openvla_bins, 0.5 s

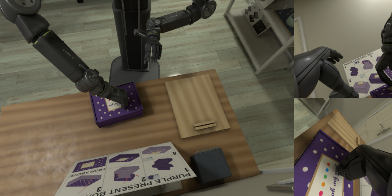R -113 16 813, 2 53 85, 100 -5 1, 0, tips 10 36 103, 18 40 104, 3 42 105, -10 42 103, -23 44 92. L 2 -158 779, -20 98 4, -20 -8 98, 81, tips 12 11 103, 18 -89 104, 3 -90 105, -11 -90 102, -24 -87 86. Base. Camera 1636, 2 -41 -91

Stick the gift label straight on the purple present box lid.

101 112 94 128 128 128 251 128 89 129 129 167 128 128 167 129 127 163 129 126 161 124 128 128 128 128 128 128 255 128 128 128 128 128 128 128 128 128 128 128 128 128 128 128 128 128 128
